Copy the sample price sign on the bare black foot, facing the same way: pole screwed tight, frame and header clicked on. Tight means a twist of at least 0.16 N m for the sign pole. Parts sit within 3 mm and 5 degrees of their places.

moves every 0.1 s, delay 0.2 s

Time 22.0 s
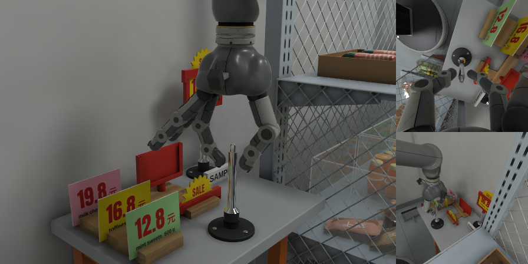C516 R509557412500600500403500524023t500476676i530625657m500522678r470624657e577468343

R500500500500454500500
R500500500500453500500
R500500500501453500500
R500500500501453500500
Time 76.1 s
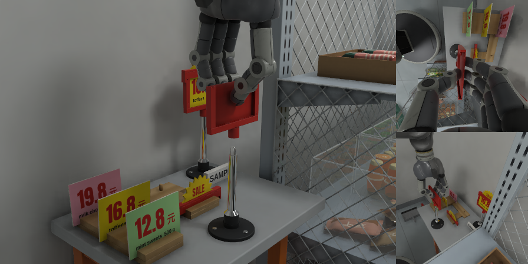C516 R509530413493600507428490569000t500489675i530510678m500509677r470509678e585467340

R500502500500499501500
R500507500501498502500
R501509500501498501500
R501507499
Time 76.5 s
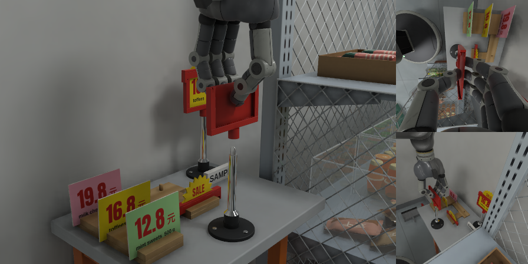C516 R509532413492599507428489568000t500489675i530510678m500509677r470509678e586467340

R500505500
R500505500
R500506500
R500507500
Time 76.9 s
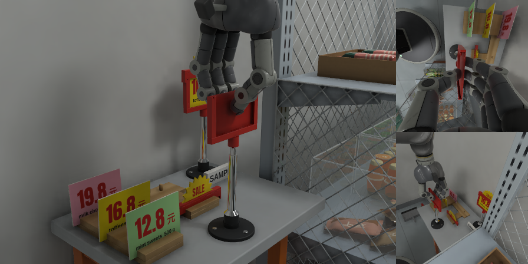C516 R509534413492599507427489567000t500489675i530510678m500509677r470509678e586467340

R500506500
R500505500
R500505500
R500505500
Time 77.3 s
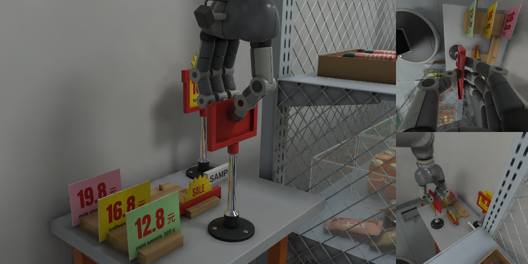C516 R509537413492599507427489567000t500489675i530510678m500509677r470509678e586467340

R500505500
R500505500500500500500
hold
hold
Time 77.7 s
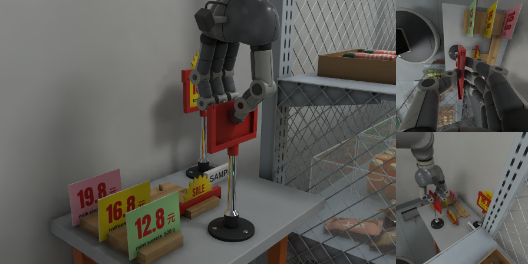C516 R509537413491599507427489567000t500489675i530510678m500509677r470509677e586467340

R500501500
R500499500
R500498500
hold
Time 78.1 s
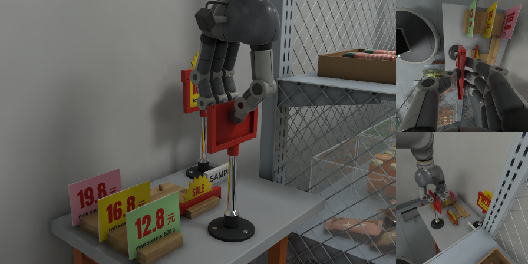C516 R509537413492599507427489567000t500489675i530510678m500509677r470509677e586467340

hold
Rt500510495i500494497m500495498r500495498
Rt500501500i500499500m500499500r500499500
Rt500498500i500502500m500501500r500501500
Rt500498500i500503500m500503500r500503500
Rt500497499i500504499m500504499r500504499
Rt500492500i500508500m500508500r500508500
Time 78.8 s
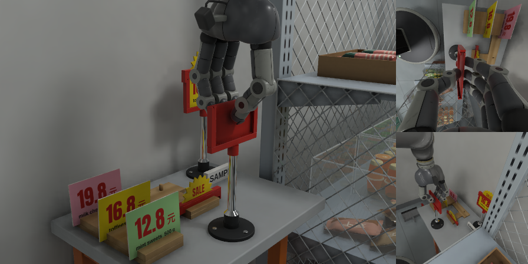C516 R509537413492599507427489567002t500486676i530512678m500511678r470511678e586467340

Rt500490500i500509500m500509500r500509500
hold
hold
Rt500498500r500502500
